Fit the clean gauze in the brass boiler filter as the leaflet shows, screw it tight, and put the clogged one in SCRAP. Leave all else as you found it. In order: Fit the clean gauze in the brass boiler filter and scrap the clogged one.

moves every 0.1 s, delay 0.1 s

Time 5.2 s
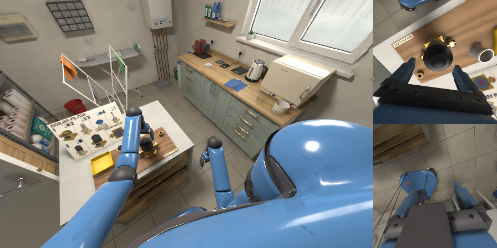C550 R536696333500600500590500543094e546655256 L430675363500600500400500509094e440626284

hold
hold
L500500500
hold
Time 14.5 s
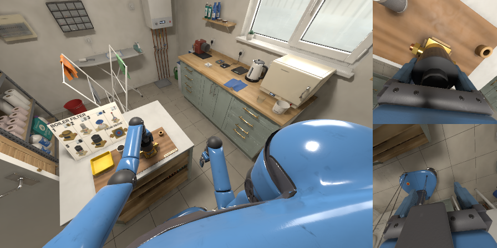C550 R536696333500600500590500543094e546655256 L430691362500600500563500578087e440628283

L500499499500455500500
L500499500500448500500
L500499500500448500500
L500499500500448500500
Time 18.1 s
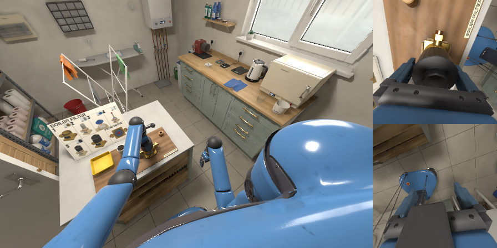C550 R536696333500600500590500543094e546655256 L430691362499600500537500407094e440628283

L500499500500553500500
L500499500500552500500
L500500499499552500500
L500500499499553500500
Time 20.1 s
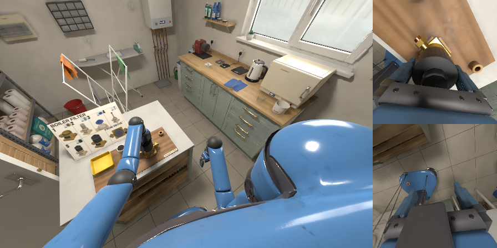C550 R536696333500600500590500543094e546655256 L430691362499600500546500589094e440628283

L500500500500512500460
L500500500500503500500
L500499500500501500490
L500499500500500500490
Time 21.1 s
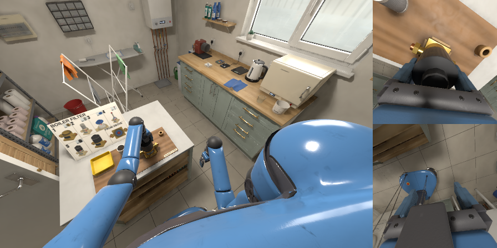C550 R536696333500600500590500543094e546655256 L430691362500600500563500578087e440628283

L500499500500455500500
L500499500500448500500
L500499500500448500500
L500499500500447500500
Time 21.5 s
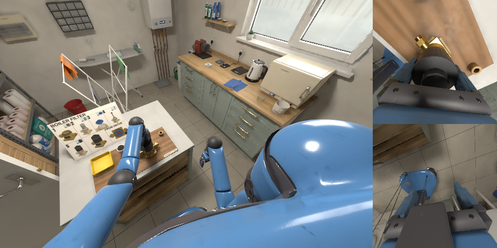C550 R536696334500600500590500543094e546655256 L430691362499600500515500599087e440628283

L500499500500447500500
L500499500501447500500
L500499500501448500500
L500499500501448500500
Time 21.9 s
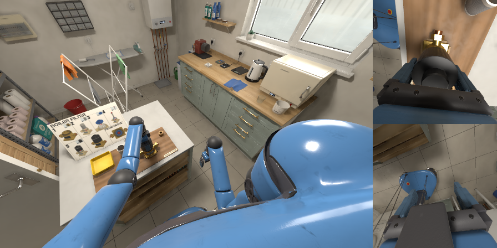C550 R536696333500600500590500543094e546655256 L430690362500600500439500579087e440628283

L500499500501447500500
L500499500500447500500
L500499500500447500500
L500499500500447500500
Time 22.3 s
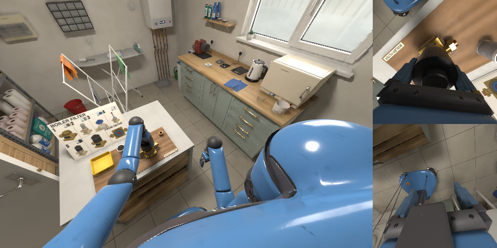C550 R536696334500600500590500543094e546655256 L430690362500600500401500511087e440628283

L500499500500447500500
L500499500500448500500
L500499500501448500500
L500499500501447500500
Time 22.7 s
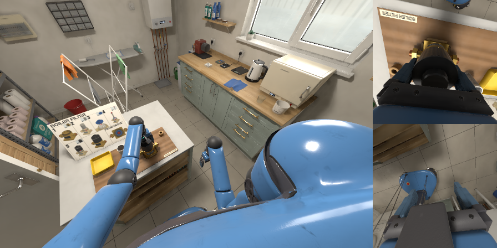C550 R536696334500600500590500543094e546655256 L430690362500600500423500436087e440628283

L500499500501447500500
L500499500501447500500
L500499500501447500500
L500499500501448500500
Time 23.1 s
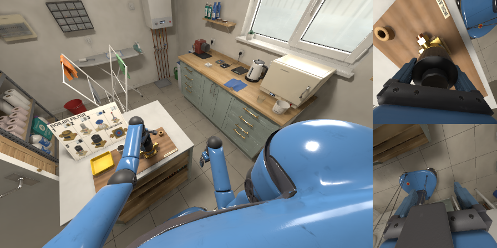C550 R536696333500600500590500543094e546655256 L430690362500600500492500400087e440628283

L500499500501448500500
L500499500501447500500
L500499500501447500500
L500499500501447501500
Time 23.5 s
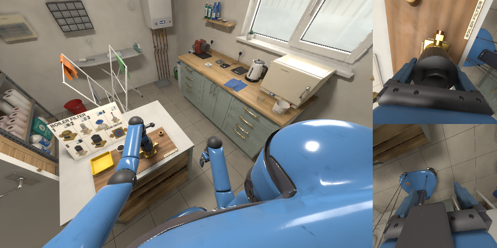C550 R536696333500600500590500543094e546655256 L430690362500600500566500425087e440628283

L500499500500451501510
L500499500500469501500
L500499500501488501500
hold
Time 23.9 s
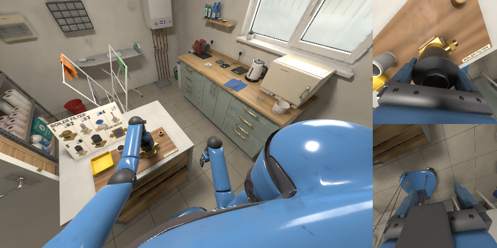C550 R536696334500600500590500543094e546655256 L430690362500600500598500482087e440628283

L500500499500503500500
L500500499499522500500
L500500500500542501500
L500500500500551500500
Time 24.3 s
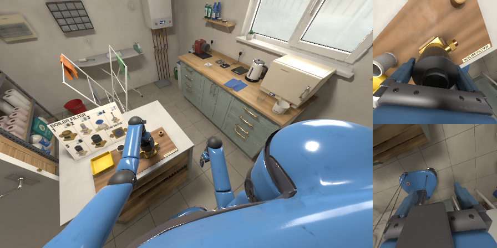C550 R536696334500600500590500543094e546655256 L430690362500600500596500471094e439628283

L500500500500553500500
L500499500500553500500
L500500500500553500500
L500500500500553500500
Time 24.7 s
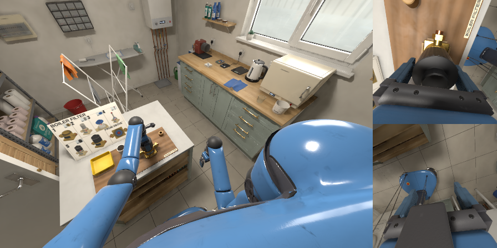C550 R536696333500600500590500543094e546655256 L430690362500600500546501411094e440628283

L500499499500552500500
L500499499500552500500
L500500500500553501500
L500500500499553501500
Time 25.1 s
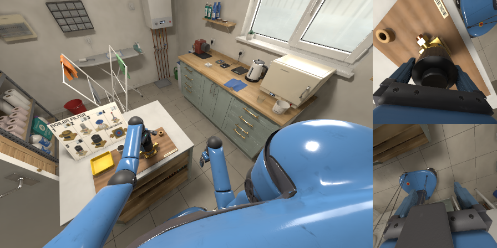C550 R536696334500600500590500543094e546655256 L430690362500600501459501409094e440628282

L500500500499553500500
L500500500500552500500
L500500500500552500500
L500499499500553500500
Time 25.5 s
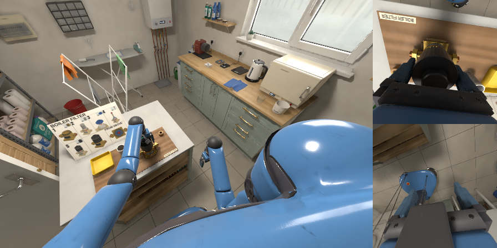C550 R536696333500600500590500543094e546655256 L430690362500600500406500466094e440628283

L500499500500553500500
L500500500500552500500
L500500500500553500500
L500500500500553501500
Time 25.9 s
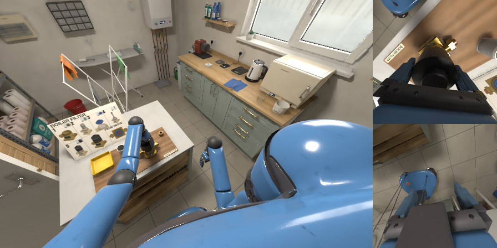C550 R536696334500600500590500543094e546655256 L430690362500600500406500535094e440628283

L500499500500552501500
L500499499500552500500
L500500499500553500500
L500500500500553500500
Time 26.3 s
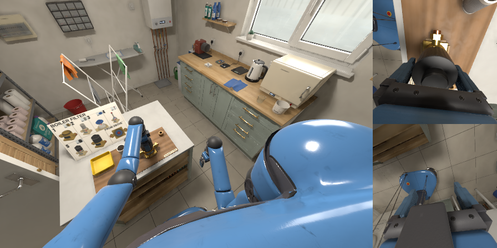C550 R536696333500600500590500543094e546655256 L430690362500600501469499595094e440628282

L500500500499553500500
L500499500500552501500
L500499500500549500460
L500500500500531500460
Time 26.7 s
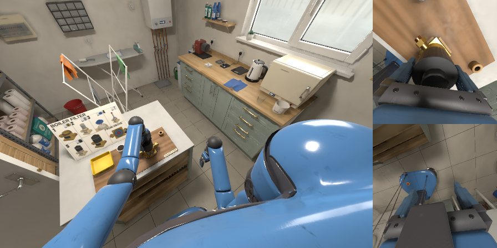C550 R536696333500600500590500543094e546655256 L430690362500600500538500593094e440628283

L500500500500512500460
L500500499500503500500
L500499499500501500490
L500499499500500500490
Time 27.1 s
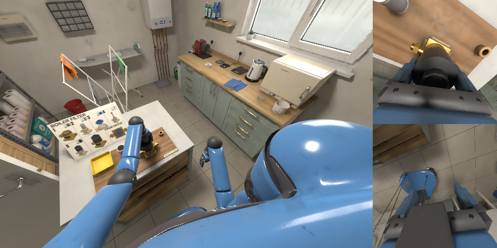C550 R536696333500600500590500543094e546655256 L430690362500600500563500578086e440628283

L500499499500500500490
hold
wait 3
L500499500500477500500
L500499500500455500500
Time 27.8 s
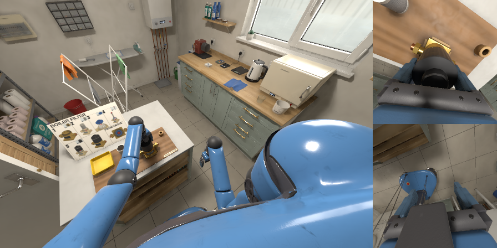C550 R536696333500600500590500543094e546655256 L430690362500600500559500580086e440628282

L500499500500448500500
L500499500500447500500
L500499500500447500500
L500499500501447500500
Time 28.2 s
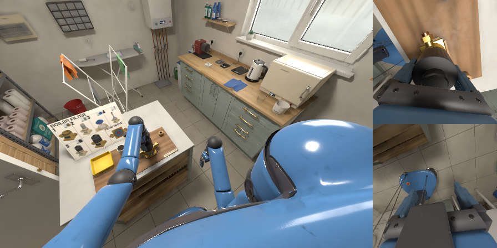C550 R536696334500600500590500543094e546655256 L430690362500600500475500597086e440628283

L500499500501447500500
L500499500501447500500
L500499500501447500500
L500499500501447500500
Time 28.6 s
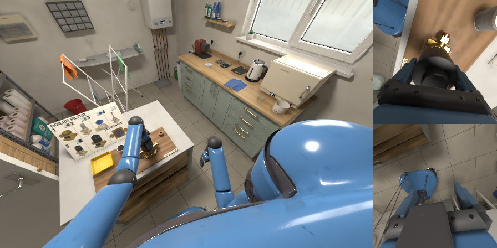C550 R536696333500600500590500543094e546655256 L430690362500600500412500548086e440628283

L500499500501448500500
L500499500501447500500
L500499500501447500500
L500499500501447501500
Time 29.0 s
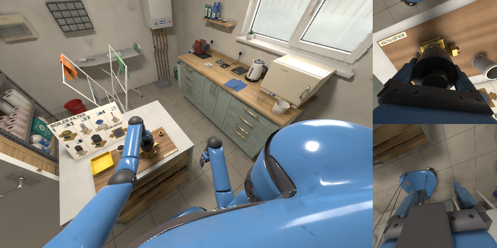C550 R536696333500600500590500543094e546655256 L430690362500600500402500480086e440628283

L500499500500447501500
L500499500500447500500
L500499500500448500500
L500499500500448500500
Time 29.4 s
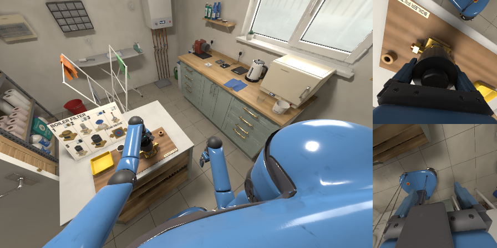C550 R536696334500600500590500543094e546655256 L430689362500600500455500411086e440628283

L500499500500447500500
L500499500500447500500
L500499500500447500500
L500499500500447500500
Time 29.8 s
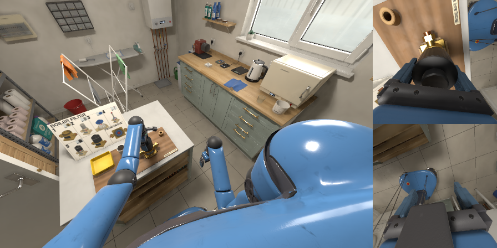C550 R536696333500600500590500543094e546655256 L430689362500600500533500406086e440628283

L500499500500447500500
L500499499500447500500
L500499499500447500500
L500499499500451500500
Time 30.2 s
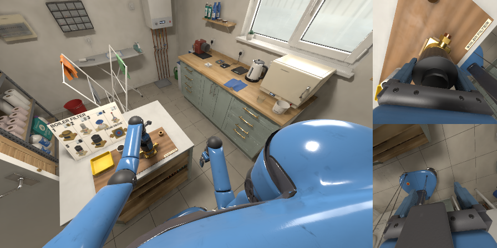C550 R536696333500600500590500543094e546655256 L430689362500600500586500449086e440628283

L500497500500469500500
L500496500
hold
L500498499
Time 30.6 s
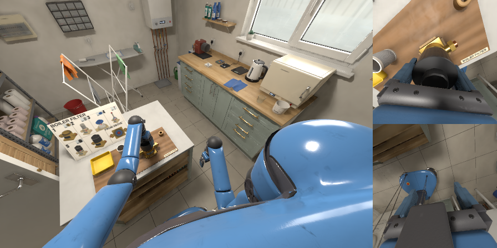C550 R536696334500600500590500543094e546655256 L430688362500600500599500485086e440628283

hold
hold
L500492500
R499499500 L500482500
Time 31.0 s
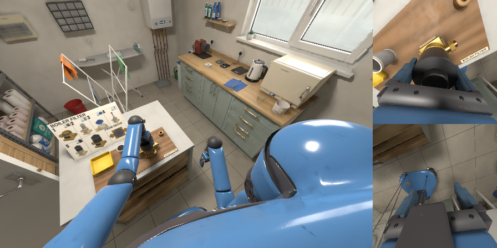C550 R536696333500600500590500543094e546655256 L430687362500600500599500484086e440628282

R492498504500498500500 L500471500
R482496509500496500500 L498465499500499500500
R471493516500495500500 L488462495500496500500
R462491520500495500500 L474465490500493500500
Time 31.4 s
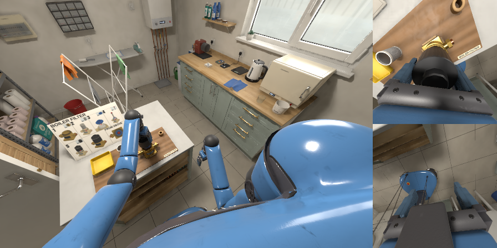C550 R531695336500600500588500547094e545656259 L429675362500600501599500486086e439628283

R456490521500495500500 L461476484499492500500
R453490521500495500500 L453488479499492500500
R452489520500495501500 L451498474500492500500
R451489519500495501500 L453504470500492500500
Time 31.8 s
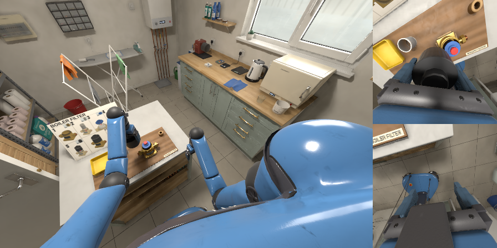C550 R511691345501600500585499553094e541655273 L412666354500600501600500498086e432629280

R451489518500495501500 L457509466499492500500
R452489516500495501460 L461513463500491501500
R452490515500495501460 L465517461500491501500
R450490514500495500460 L469521460500492500500
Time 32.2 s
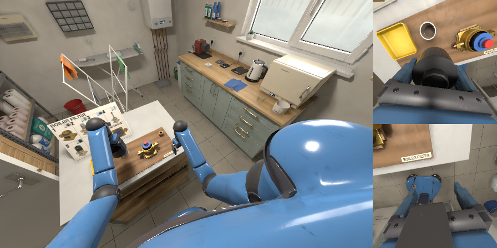C550 R487686354500600499580500560094e528651290 L391672336500600501599500512086e424638267

R449489512501495500500 L472526460499492500500
R449489511501495501469 L475531461499492500500
R449490509500495501500 L479537465500492500500
R449491508500495501500 L484541471500492501500
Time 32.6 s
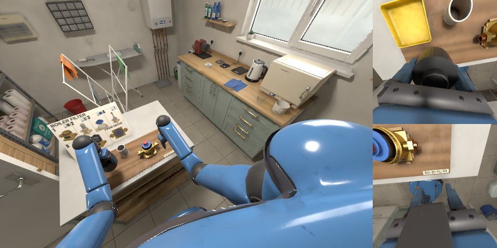C550 R467682358501600500576500565052e518645297 L382684321500600500597500523086e423643257

R449492507500495501500 L490544480500492501500
R449493506500495501500 L495543489500492500500
R451495506500495500500 L498534496500495500500
R454497505500495500500 L499524499
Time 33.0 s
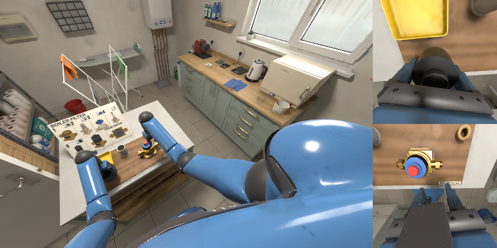C550 R442679361501600499570500572052e499631307 L377704314500600500594500534086e425647249

R463499503501495501500 L500515499
R475500502501495501500 L501509499
R488500501 L501503500
R497499500500499501500 L501500500
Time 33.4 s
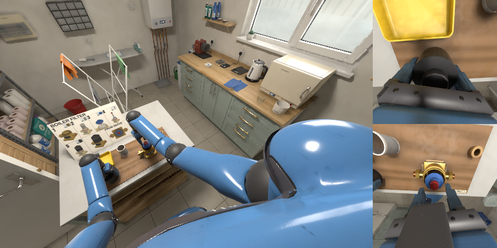C550 R430679362501600500565500576052e492622310 L378709314500600500594500534086e425647249

hold
hold
R501508501 L500500500500500500510
R502515501
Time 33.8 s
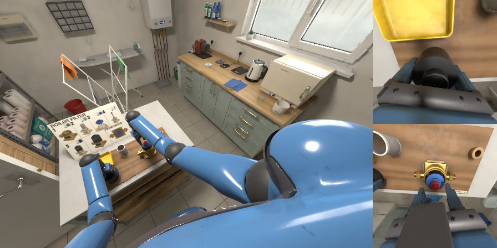C550 R430679362500600500565500576052e490621310 L377709314500600500594500534086e424647249

R502515500
R500512500
R500507499
hold
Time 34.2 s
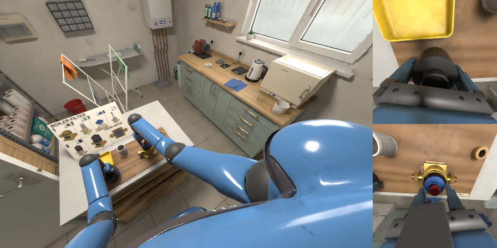C550 R430686362500600500565500576052e491622310 L377709314500600500594500534094e425647249

hold
R500499500500500500460
R500500500500500500460
R500500500500500500460
hold
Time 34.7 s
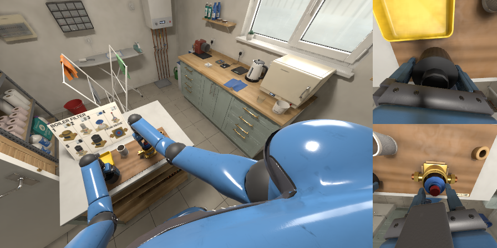C550 R430686362500600500565500576052e491622310 L377709314500600500594500534094e425647249

R501499500500500500460
R501499500500500500468
hold
hold
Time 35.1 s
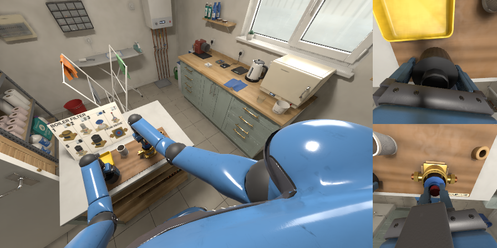C550 R430686362500600500565500576025e491622310 L377709314500600500594500534094e425647249

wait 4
R500498499
hold
hold
hold
R500491500
R500482500 L500498500
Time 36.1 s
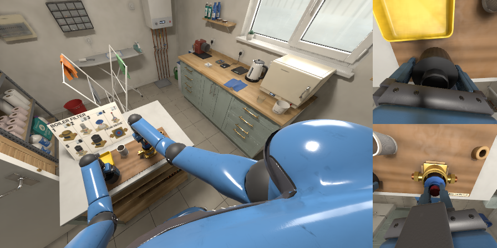C550 R430685362500600500565500576025e491622310 L377709314500600500594500534094e425647249

R500471500 L501490499
R501463499 L501479499
R501458499 L500469500
R500457500 L502463502500500500466
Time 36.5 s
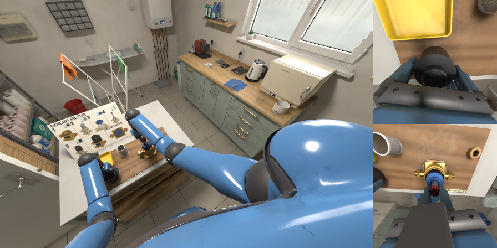C550 R431672362500600500565500576025e491621310 L378703314500600500594500534094e425647249

R500463500 L512463510500504500500
R501473501500501500500 L523468520500508500500
R509485507500503500500 L532476528500509500500
R517494515500506500500 L537482533500509500500
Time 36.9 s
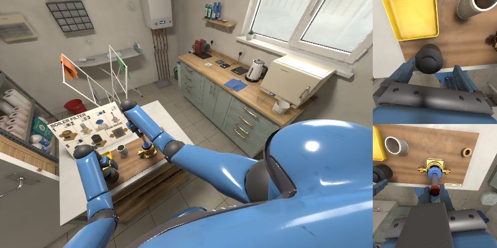C550 R431659362500600500565500576025e490619312 L383690318499600501596501529089e426646252

R526499521500507500500 L540487536500510500500
R533499526500507500500 L541491536500510499500
R536499529500507500500 L541493536500509499500
R536500530500507500500 L540494536500509500500
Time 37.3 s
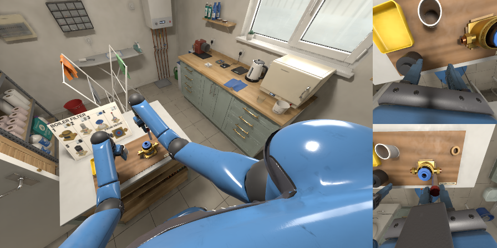C550 R441657371500600500572500569025e495620316 L399684333499600500599500514060e429643261

R536500530501507500500 L540495536500510500500
R536499529501507500500 L540496536500510500500
R535499528500508500500 L539498535500509500500
R532499526500508500500 L536499532501509500500
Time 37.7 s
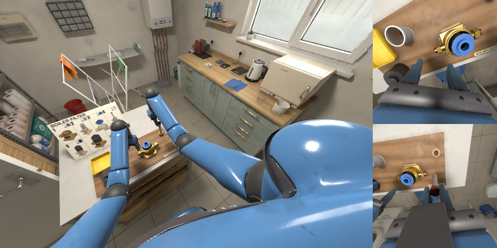C550 R459658386500600500580500560025e504620324 L419682352499600499600501498060e436634276

R525499520500507500500 L529501525501510499500
R517499514500506500500 L520502517501509499500
R508498506500504500500 L509501508501505500500
hold
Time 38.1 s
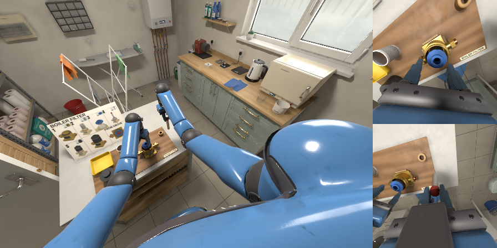C550 R468658394499600500586501551025e507618327 L430682362499600500599501485060e439628282

R499498498501500499500
hold
R500499500500500500500
L501500500
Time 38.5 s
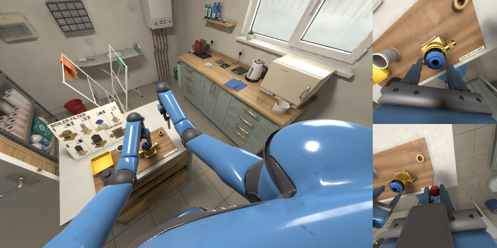C550 R468658394500600500586500551025e508619327 L430682362499600501599501485060e440628283

hold
R500499499
hold
L500503499
